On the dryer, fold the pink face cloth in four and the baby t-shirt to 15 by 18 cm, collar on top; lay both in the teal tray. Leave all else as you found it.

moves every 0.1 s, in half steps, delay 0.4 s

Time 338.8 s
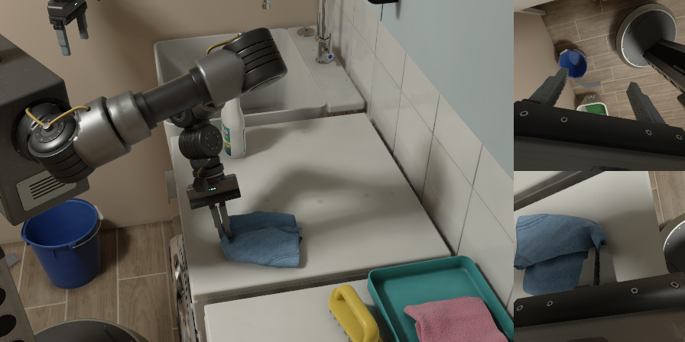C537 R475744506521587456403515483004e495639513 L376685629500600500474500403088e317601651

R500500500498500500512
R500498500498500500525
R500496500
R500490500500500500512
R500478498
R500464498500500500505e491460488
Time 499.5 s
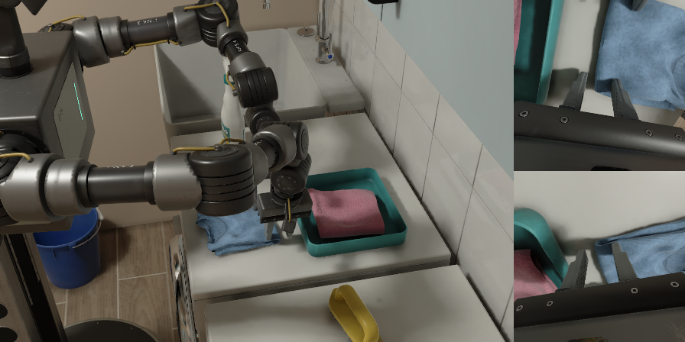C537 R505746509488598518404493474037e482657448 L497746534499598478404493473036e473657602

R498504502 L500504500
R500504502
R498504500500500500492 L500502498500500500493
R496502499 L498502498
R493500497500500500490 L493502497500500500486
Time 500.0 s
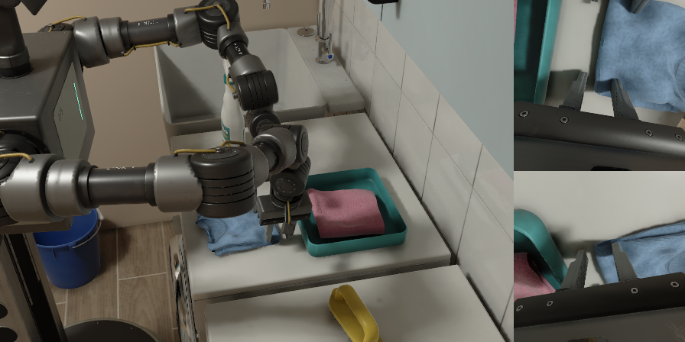C537 R505748510488598518404493474037e482658448 L497748534499598478404493474036e473658601

R493500497 L493502497
R493500497500500500490 L493502497500500500490
R492502500500500500490 L491502498500500500490
R491504498500500500494 L491502498500500500493
R491504498500500500494 L491504498500500500493
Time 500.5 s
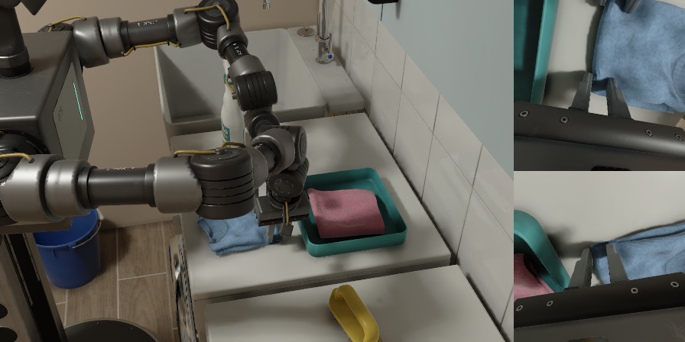C537 R503748510488598518404493474022e482659448 L496748533499598478404493473022e473659601

R491504498 L491504498
L494504499
R498504498
hold
hold
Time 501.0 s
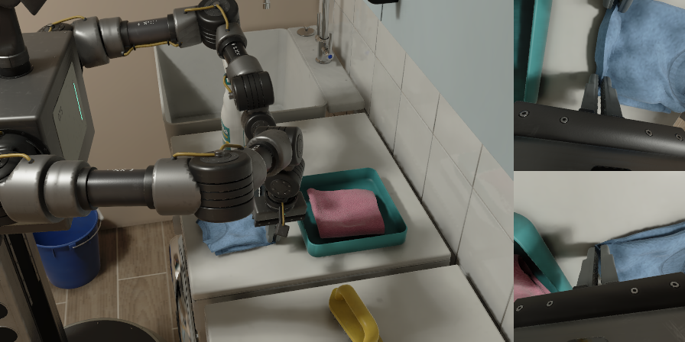C537 R501748509488598518404493474007e482659446 L494748533499597478404493473006e473659601

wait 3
R500502498
R500500498 L500502500500502500500
R500496498 L500498502
R500492498500502500500 L500494502502504500500
R500488500502502498500 L500490502502502498500
R500484500501502494500 L502486502503502495490
R502480500502500491500 L502482502503500493500
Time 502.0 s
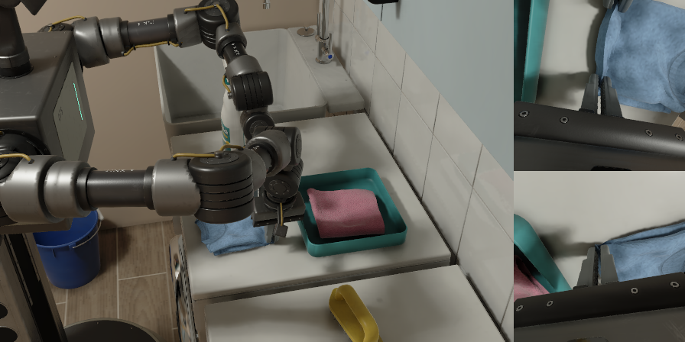C537 R501748509488598518404493474006e482659445 L494748532499597478404493474006e473659602

R502478502502500491500 L502480502502500491500
R504474501503500493500 L504476501502500491500
R504472501503500493500 L504472501502500491500
R504476499501500494500 L502474500501500494500
R502482500501500494500 L502480500501500496500
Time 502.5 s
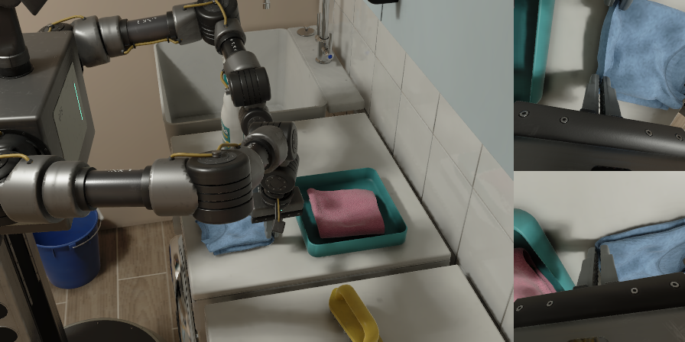C537 R501744509493598520403498475006e481657443 L494744533502598479403497475004e473656601

hold
L500496500
R500500500
hold
hold
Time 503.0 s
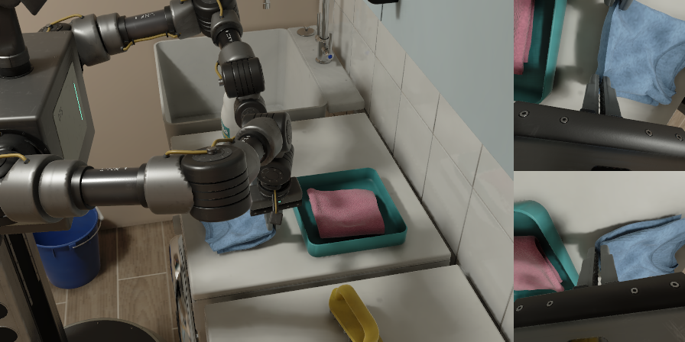C537 R502739509498598521403504475006e480653441 L495739533508598481403503475004e472651602

R504492501500500498500 L504492501500500498500
R511484502501500496500 L511484502501500494500
R517476505501500494500 L517476505502500491500
R521472504503500493500 L521472504502500491500
R526472505502500491500 L527472505502500491500
R527474505502500491500 L527476505502500491500
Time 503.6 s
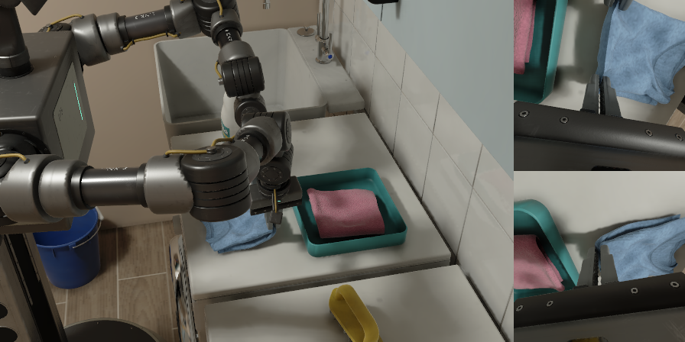C537 R502738509499598521403504475006e480652440 L496738533508598481403503475004e472651602

R528478506502500491500 L530478506502500491500
R530480508502500491500 L532480508502500489500
R532482508502500491500 L532482508502500489500e497482495
R534484507502500491500 L534484507502500491500
R536486507502500491500 L536486505502500491500
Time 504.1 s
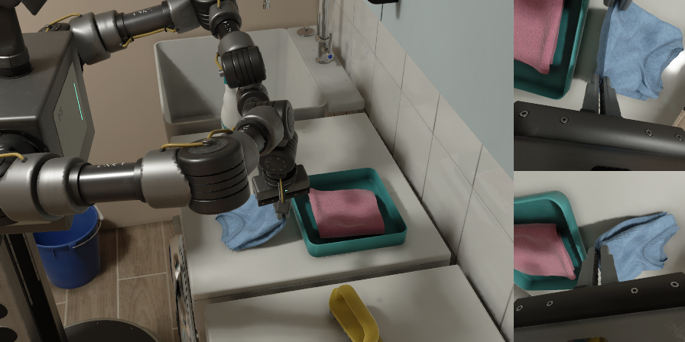C537 R508731510505597523404511475006e479649441 L501732534515597482404511475004e471646601

R536488507502500491500 L536488507502500491500
R536492507502500489490 L536490507502500489500
R536494507502502489500e500494510 L537494509502500491500
R536496507502500491500 L536496507502500491500
R538494506502500491500 L536496507502500491500
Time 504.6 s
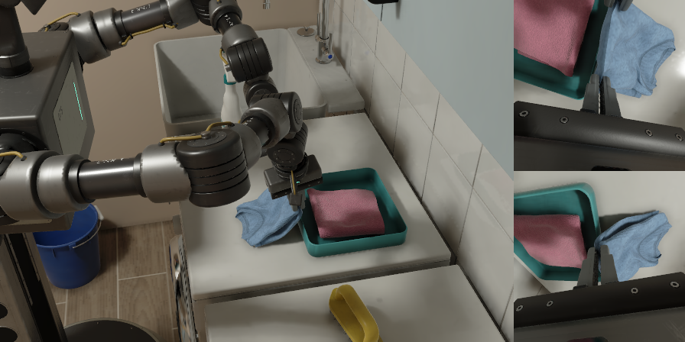C537 R517727512512596525405518475006e479647442 L510727536523596484405519476004e470643600

R538498506503500493500 L536496507502500491500
R536498507503500493500 L536496507502500491500
R530498506503500493500 L530498506
R521498504501500494500 L521500504501500496500
R511498502 L511500502
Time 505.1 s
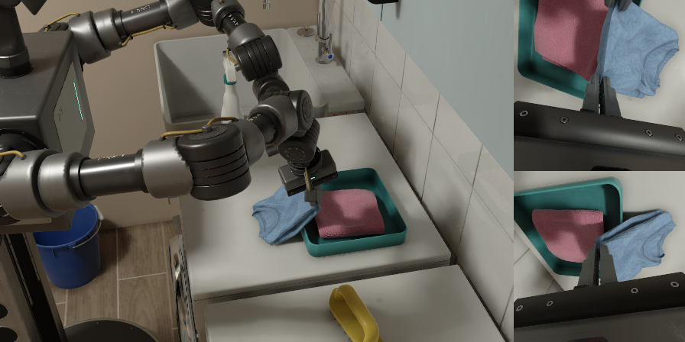C537 R526725514519595526407526476005e480646445 L520725538530594486407527476004e471642599

L504498501
hold
R500500500
hold
R502500502
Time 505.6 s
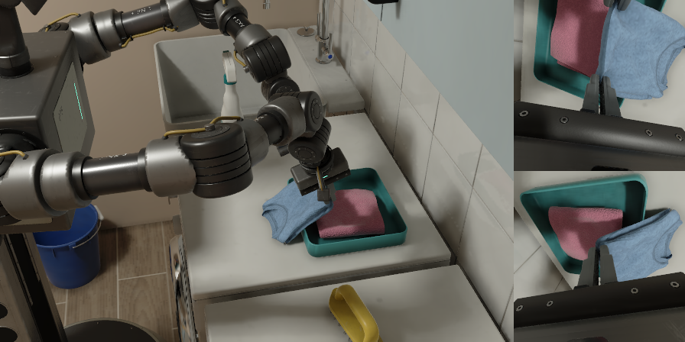C537 R533725515524593527408530476005e480647448 L527725539534593487408531477004e471643597

R509498502502500498500 L507498503500500498500
R515498503 L515498503501500496500
R521498504501500496500 L521498504
R526498505501500494500 L526498505501500496500
R527498503501502494500 L528498506501498494500
R526498505501502494500 L527498505e500498490
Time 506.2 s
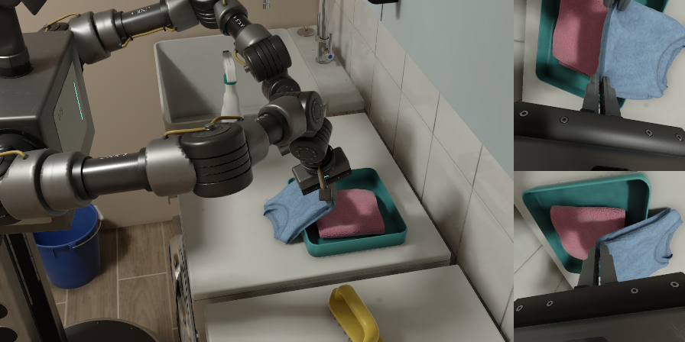C537 R534725515524593528408531476005e480647448 L528725539535593487408532477004e471643597

R526498505501500494500 L526498505501500496500
R527498505503500493500 L526498505503500493500
R527500505 L526500505503500493500
R527500505503500493500 L527500505501500494500
R528500506 L528500506501500494500
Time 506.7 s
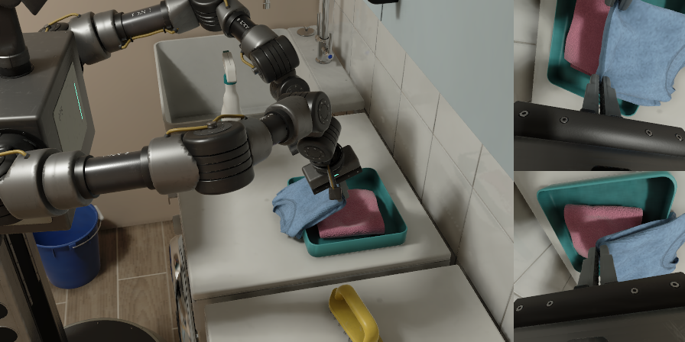C537 R541724516529592528409535477005e481648451 L534724540539591488409535476004e471644595

R526502507501500494500 L526502507501500494500
R526502505501500494500 L526502505503500493500
R525504503502502491500 L526504505503500493500
R521502504 L521502502
R513502503501500496500 L515502503501500496500
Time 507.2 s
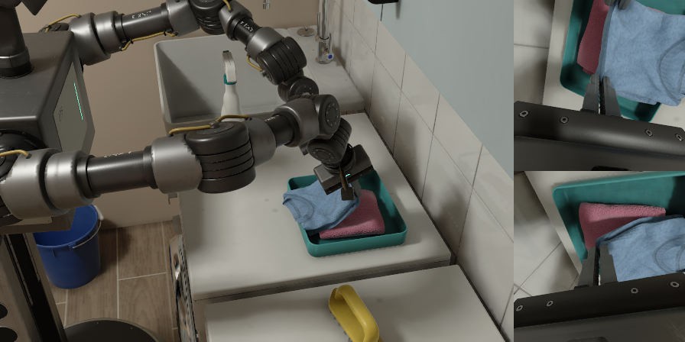C537 R548725518532590530411540477005e481650454 L541725542543590489411540477004e472645593

R507500503
hold
hold
hold
R506502499 L506502499
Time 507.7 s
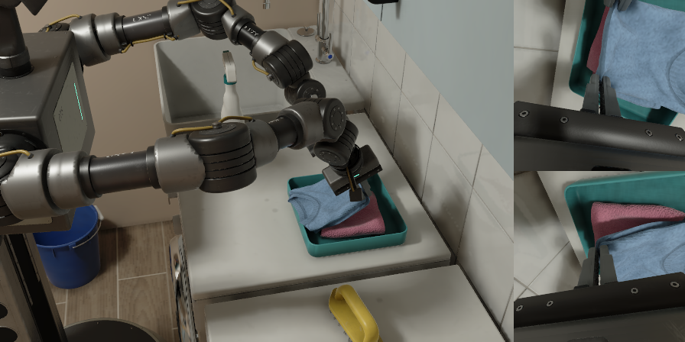C537 R553725518537588531413544478005e482652457 L547725542547588491413544478004e472647591

R513504501 L513504501
R517508503500500498500 L517508503500500498500
R521510504501500496500 L519510504501500496500
R519512504501500496500 L519514504501500496500
R517514503501500496500 L519514502
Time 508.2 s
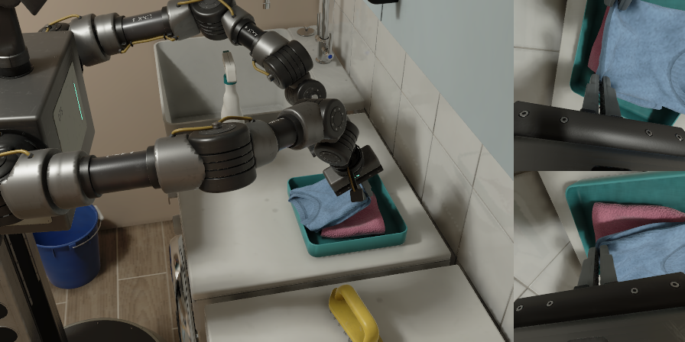C537 R554726518537588531413544478005e482653457 L547726542547588491413544478004e472647591

R517516503 L517516503500500498500
R517518503 L515518503
R513520503 L513522503
R511522504 L513522503
R511522502 L511520502
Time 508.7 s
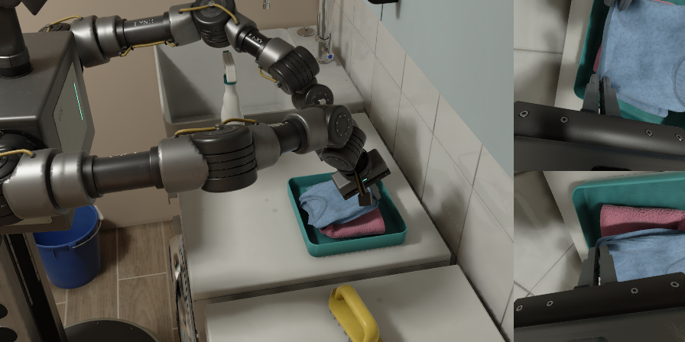C537 R559729519539586532414547478005e482656461 L552729543549587491414546478004e473651588

R508522500500500500500 L508522498
R506524501 L506522501500500500500
R504522501498500502500 L504522501500500502500
R504518501 L502520502
R502514502 L502514500
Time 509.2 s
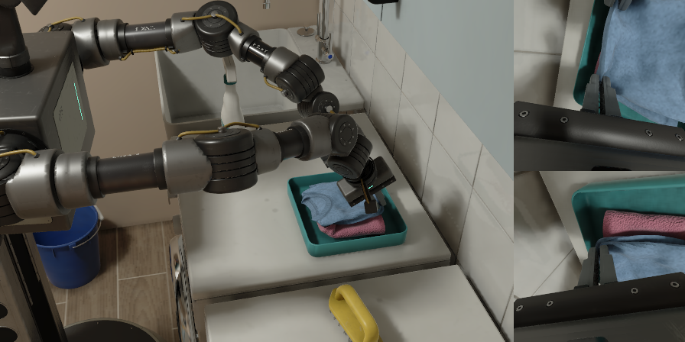C537 R562734520539586532414547478005e482661466 L556734544549587491414546478004e474656586

R500508500500500500500 L500506500
L500502500500500500500
hold
hold
hold
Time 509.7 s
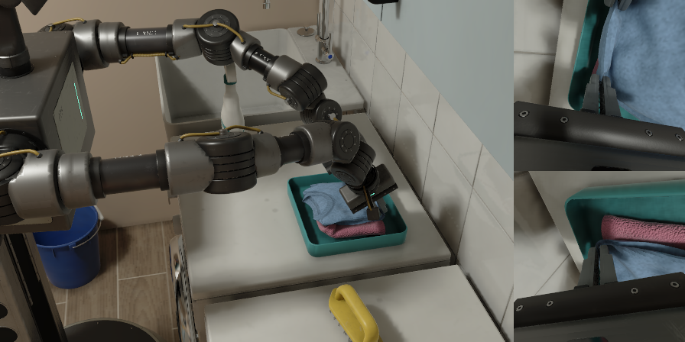C537 R563739520538587531414545478005e482665470 L557739544548587491414545478004e474660584

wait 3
R500498500500500500510 L500500500500500500510
R500498500500500500517 L500498500500500500518
R500496500 L500496500
R500494500500500500508 L500492500500500500520
R502486500 L500486500
R502478502500500500503 L502478500500500500523
R500468500 L500466500e498474498
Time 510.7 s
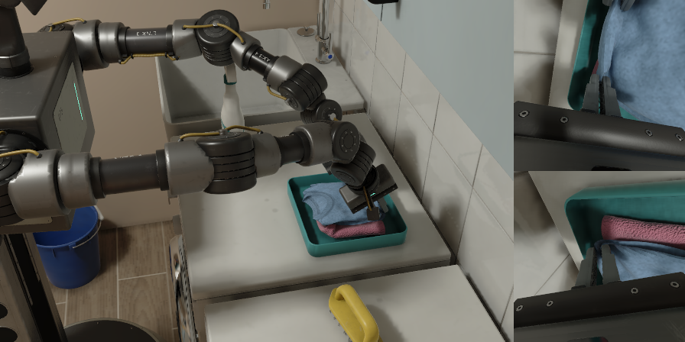C537 R563739520538587531414545478017e482665471 L557739544548587491414545478004e474660584

R496462499500500500504 L496460501500500500504e496466503
R491464496498502502500 L490464502500502502500
R487472495498502502507 L482472504499502504507
R482476491497504505500 L477472507499502506500
R479472488497506505507e498462480 L472468512500504508507
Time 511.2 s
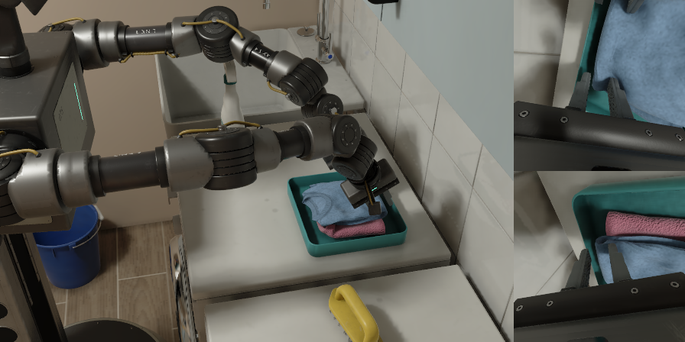C537 R564735520538587531414545478028e482663471 L557735544548587491414545478027e474657584

R475470489497506507500e496460480 L468464511500504510500
R472468485497506507507e498468478 L465462509500504510507
R472468485497506505500e498472480 L465462509502504508500
R474470485495504505509 L465466509502504508509
R474472485495504507500 L465468509500502510500
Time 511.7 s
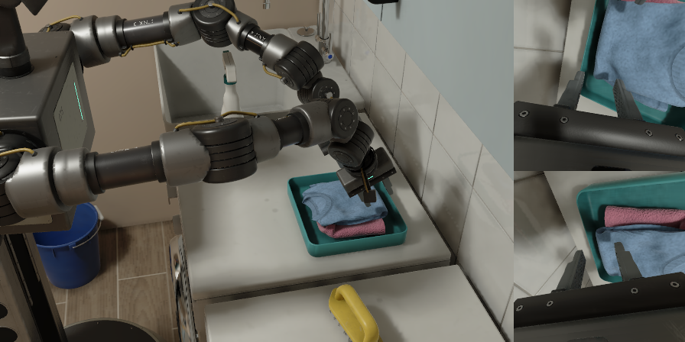C537 R560727519536589528412543480046e482655467 L552726546544589490411542479045e473649588

R472470485496504509511 L465466509500502512510
R470472486496502511500 L463466510500502512500
R472472483495500513510 L463468510501500514511
R472472481495500513500 L461468510501498514500
R472474483494502511505 L463470508501500514506
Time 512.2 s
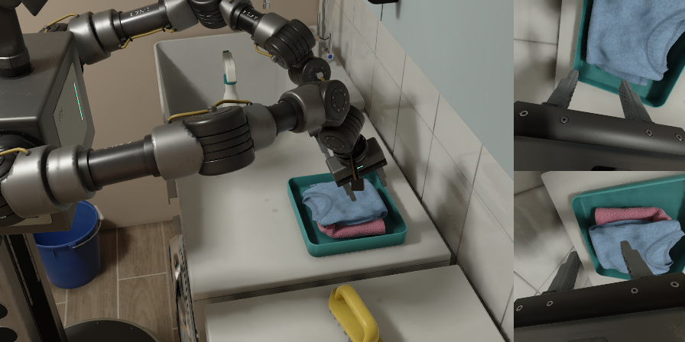C537 R553719515533591524409538483062e480647462 L543717548537592489408535482061e470641594

R477480486496502509500 L469474506500500510500
R482484490497500507500 L476482505500500508500
R491492494497500505500 L488490502
L496498501
hold
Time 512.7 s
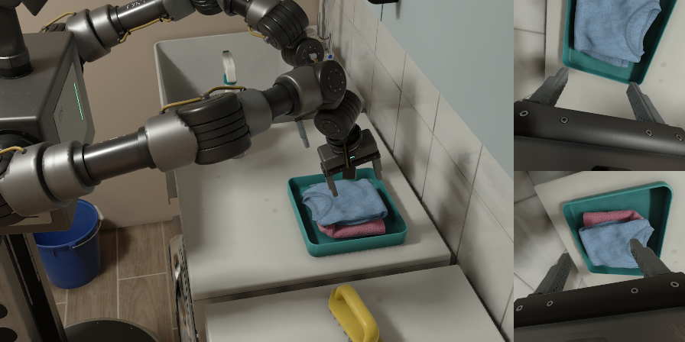C537 R546712511524595519405527483088e479641461 L534709551526596490405524483088e468634596

hold
R498500502498494498497 L482490500500500502503
R497500507495486495492 L463480497499500506509
R495498513492480491500 L444468497500498508500e484468520
R491498518492478489495 L432466498500498508506e481466526
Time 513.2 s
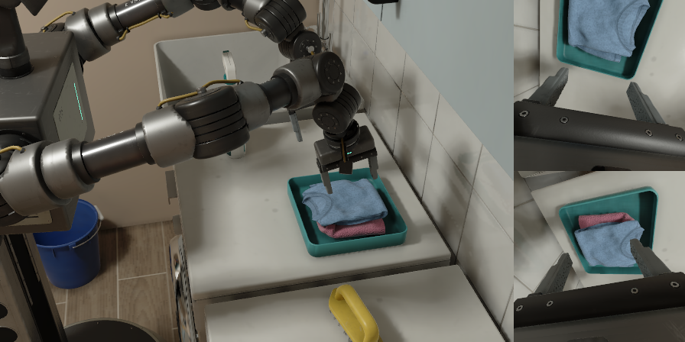C537 R544710509521596518404524483088e478639462 L531706551523597489404521483088e467632597

R491500518490476490500 L426464497498500509500e477462529
R492500520490476490495 L423468495498500511505e473458526
R493500524490476490500 L424472497498500511500e472460524
R491500526490474490494 L424476497498500511503
R490500529490472490500 L422480500498500511500
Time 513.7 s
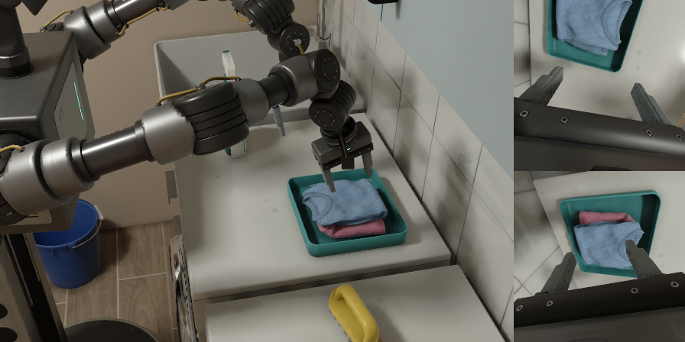C537 R543710512523596516409527470075e478637463 L521701551518598489403516482102e464627602

R488500531488472490495 L422484500500500508500
R488504533486470491500 L422486500499502506500e475472526
R485508538485466489494 L422488500499500506500e470466524
R484510542485464489500 L421490502499500506500e473476526
R483512546483464489495 L420490500e479486527
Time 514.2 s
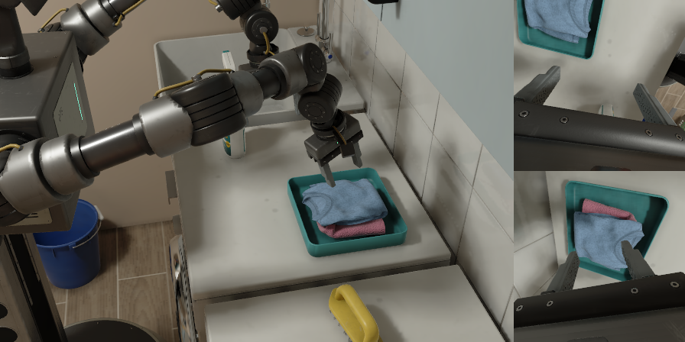C537 R541710518529595513421531447064e477635466 L501694551511599488402508481110e458618609

R484514550483464489500 L421492502499500504500e481490526
R484516552483464487494 L423492502499500504500e482490524
R483520548485464487500 L421496502499500506500e484492522
R485518544485466489496 L423496502499500506500e484490520
R488518539486468491500 L434496499
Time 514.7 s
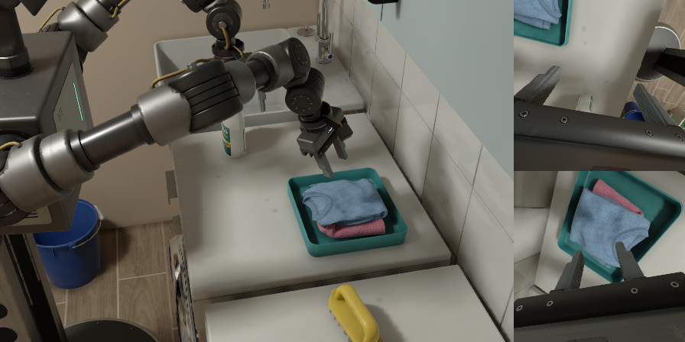C537 R537712528534594509444528422048e475634475 L481691551507599488402504481110e452613616

R488520539486470491497 L451498500499502504500
R489520535488472492500 L474500501
R490522533489476494497e497520525
R490522531489478496500
R490524529491478496497
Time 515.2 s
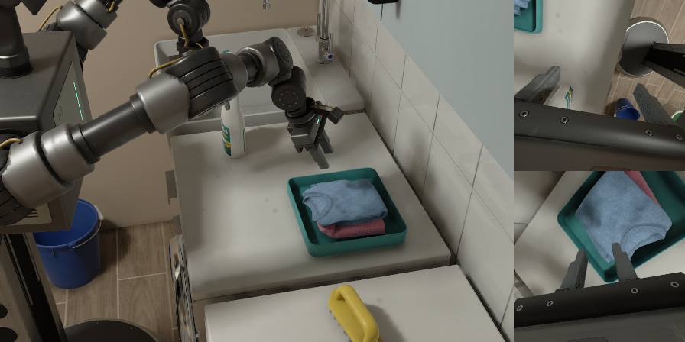C537 R533717540541591508474520405038e472634486 L461690552504599487402501481110e447610622

R491524526491478494500e498522521
R489526527491478494497e500526520
R491526526491480494500e502532518
R493528524491480496500e501532516
R495524517491482498500e500526512
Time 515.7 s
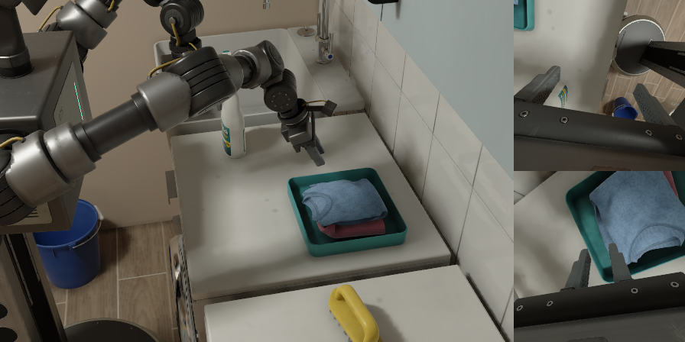C537 R531722549543590508497510401029e471638493 L458690552502599487402500482110e447610622

R498516511493488497500e497512513
R499508504497494496500e499504504
hold
hold
hold
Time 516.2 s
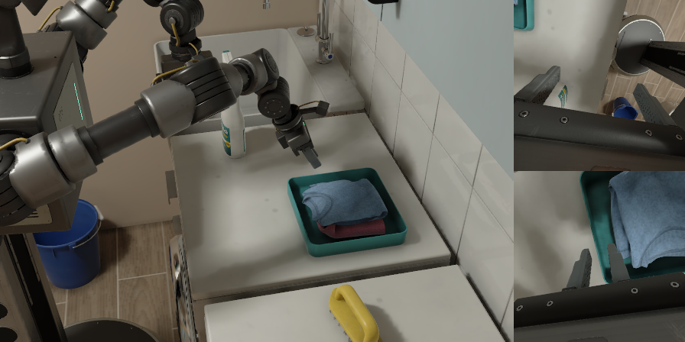C537 R529729555546589509516502401026e471646498 L458690552502599487402499482110e447610622

R498508502
R499516504
R499526506500500502500e503526505
R501530506e507538503
R501534504e508542498
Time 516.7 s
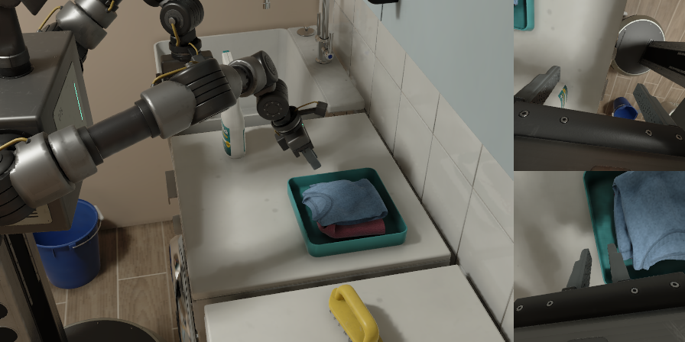C537 R529730556547588509518500402026e471646499 L458690552502599487402500482110e447610622

R502534500e508540498
R500532500e507540496
R500532500
R500528500
R500520500
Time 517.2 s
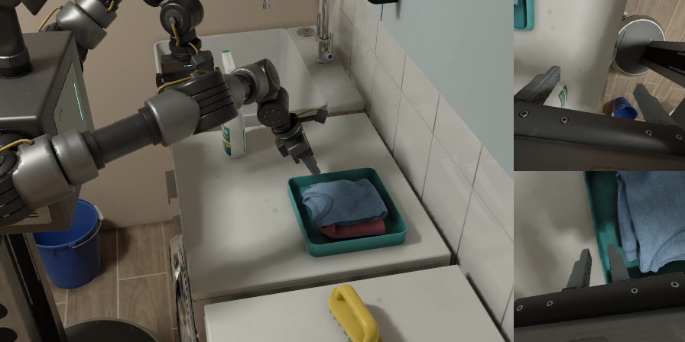C537 R529737557546589509518500402026e472653499 L458690552502599487402500482110e447610622

hold
R500502500
hold
hold
R500500500500500500485
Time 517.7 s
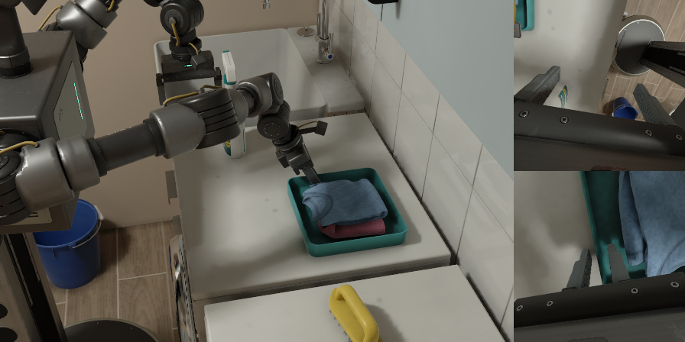C537 R529745557546588509518500402026e473661499 L458690552502599487402500482110e447610622

hold
hold
hold
R498500500500500500489
hold
hold
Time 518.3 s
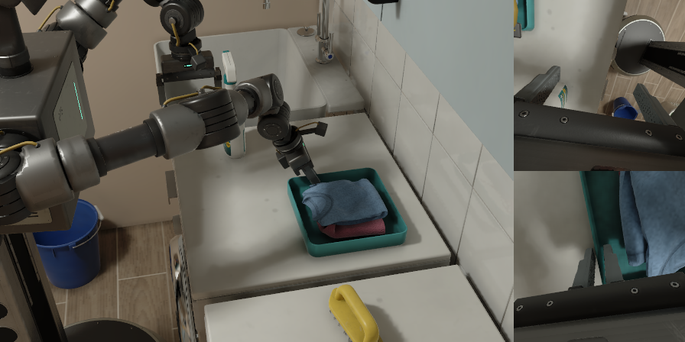C537 R529745557546588509518500402011e473661499 L458690552502599487402500482110e447610622

R500500500
hold
hold
hold
hold
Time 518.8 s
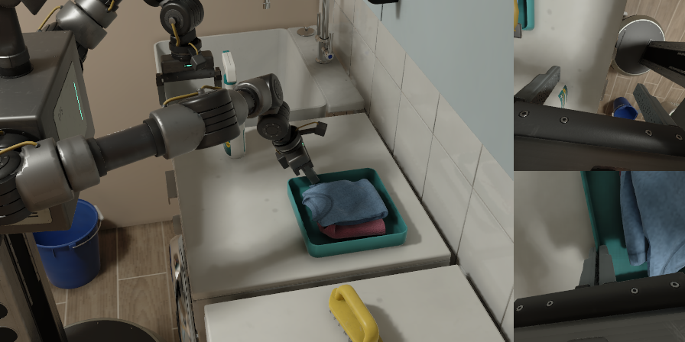C537 R529745557546588509518500402003e473661499 L458690552502599487402500482110e447610622

R500496500
R502494500
R504490497
R504490497
R507490496
R511494496
R519496492
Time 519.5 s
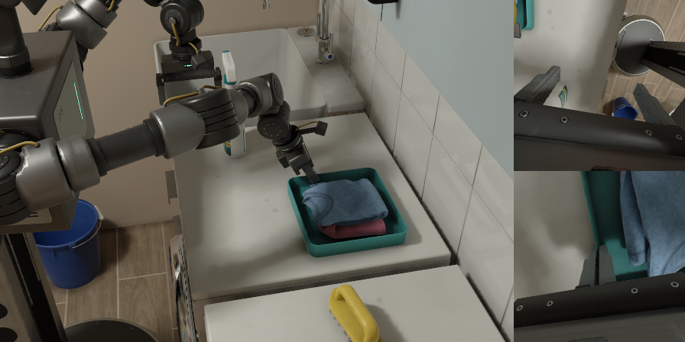C537 R529744557546588509518500402003e473661499 L458690552502599487402499482110e447610622

R526496487497502496500
R532496485
R534498485
R533498483
R533498483
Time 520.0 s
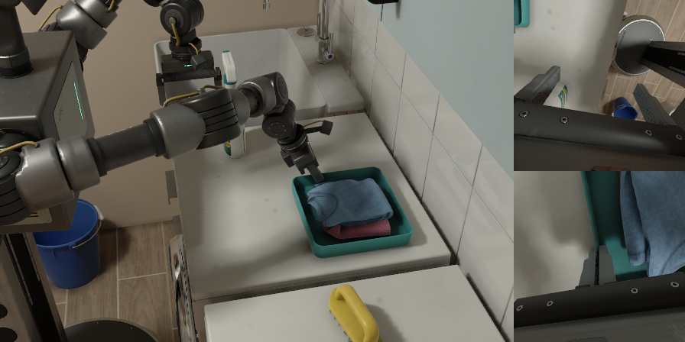C537 R532743556545589509518501402003e473661499 L458690552502599487402500482110e447610622

R535498481
R532498479
R532496477
R534496475
R533498471
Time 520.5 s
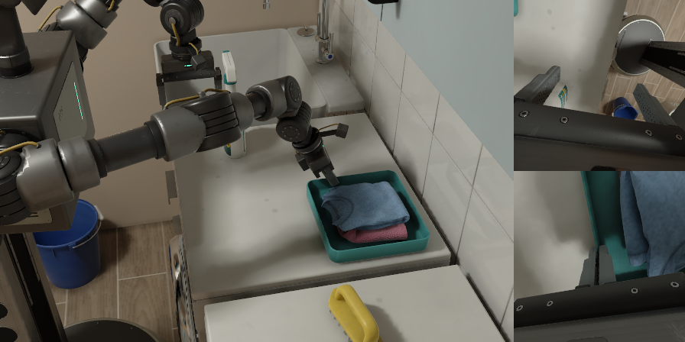C537 R541743552546588509518501402003e473663499 L458690552502599487402500482110e447610622

R531498471
R530498469
R530498467
R529496463
R526496460
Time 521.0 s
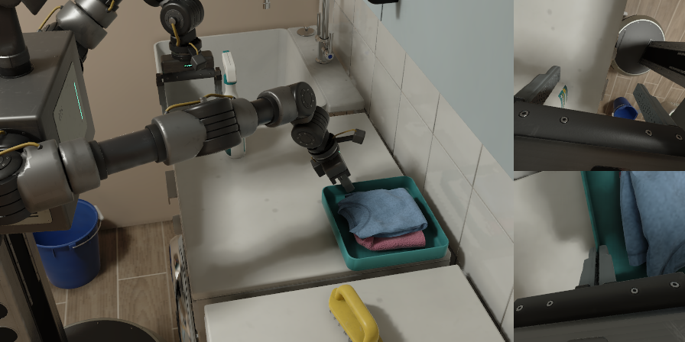C537 R550743545546588509518501402003e473666499 L458690552502599487402500482110e447610622

R520498459
R515498456498500498500
R513498454
R510498451
R510498449
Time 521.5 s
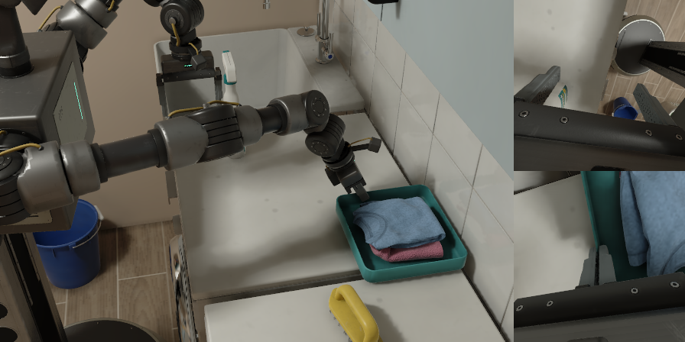C537 R557743536546588509518501402003e474668497 L458690552502599487402499482110e447610622

R510496449
R508498447
R508498447
R508498447
R508496447
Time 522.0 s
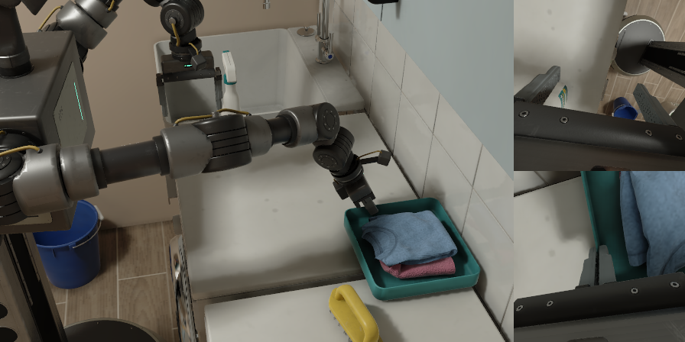C537 R560743524546588509518500402003e479665485 L458690552502599487402499482110e447610622

R508498449
R508498451
R510498449
R509498447
R509498445
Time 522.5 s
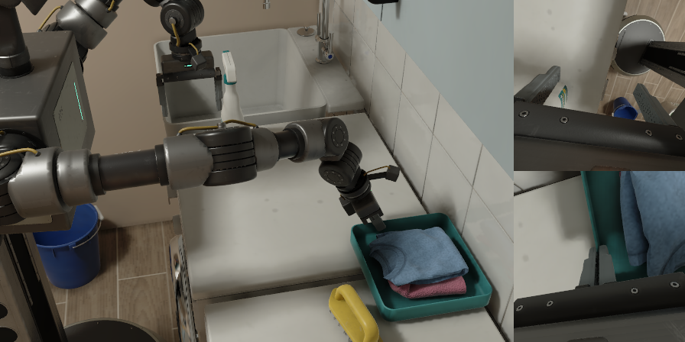C537 R562743510546588509518500402003e482663472 L458690552502599487402499482110e447610622

R509498447
R510498449
R510498451
R509498453
R507498456
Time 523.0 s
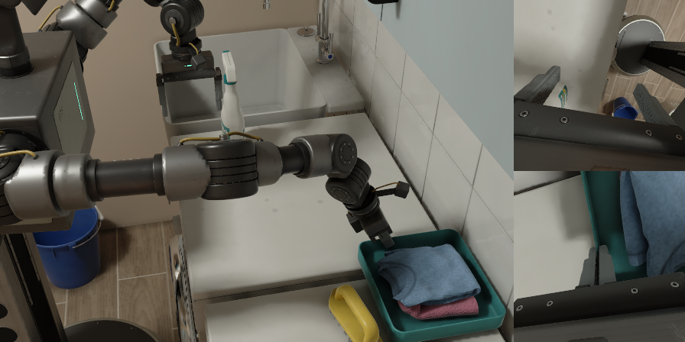C537 R565743497546588509518500402003e483662461 L458690552502599487402499482110e447610622

R504498462
R502498469
R501500475
R500502480
R499502486
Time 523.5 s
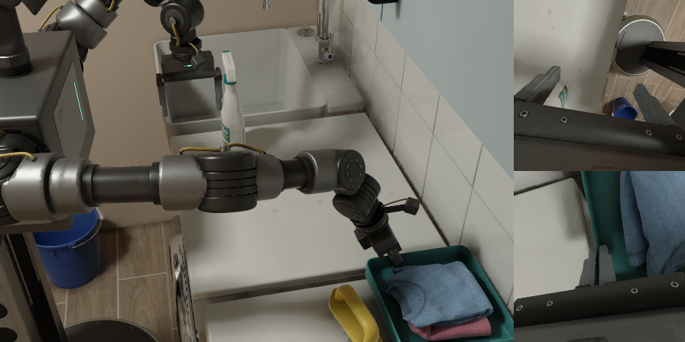C537 R567743485546588509518500402003e482662453 L458690552502599487402499482110e447610622

R498502490
hold
hold
hold
hold
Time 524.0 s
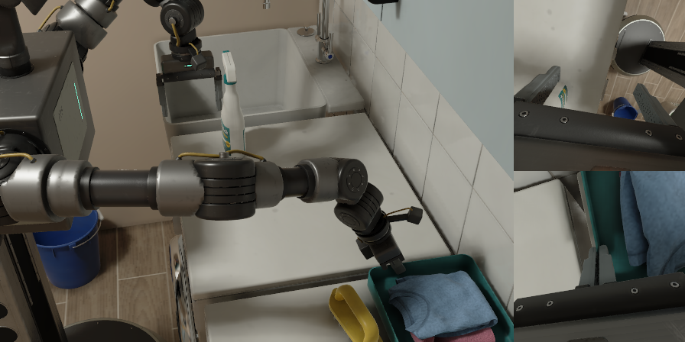C537 R567744479546588509518500402003e482662448 L458690552502599487402499482110e447610622

hold
hold
R502502502
R502504502
R502504502500498498500
R500502502502498500510
R500500500502500500508
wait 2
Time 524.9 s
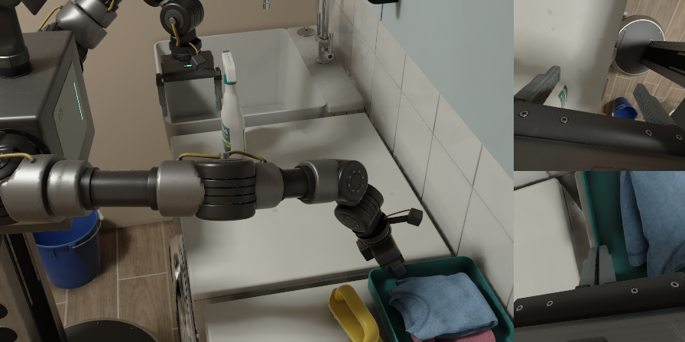C537 R567745479546588508517500402003e482662449 L458690552502599487402500482110e447610622

R500500500500500500511
hold
hold
hold
R500500500500500500503
hold
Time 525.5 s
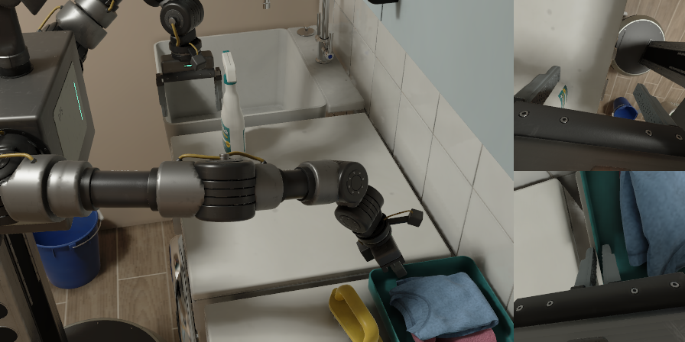C537 R568745479546588509518500402011e482663448 L458690552502599487402500482110e447610622

R500498500
R498484500e497480496
R498468500
R500450500
R500442500500500500506
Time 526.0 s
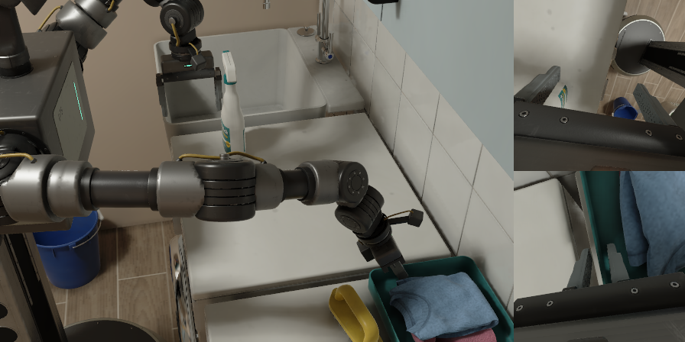C537 R568745479546588509518500402025e482663448 L458690552502599487402500482110e447610622

R495448497501500496500
R493462493501500494514
R489462488502500491500
R487454486502500489507
R485450485501500487500
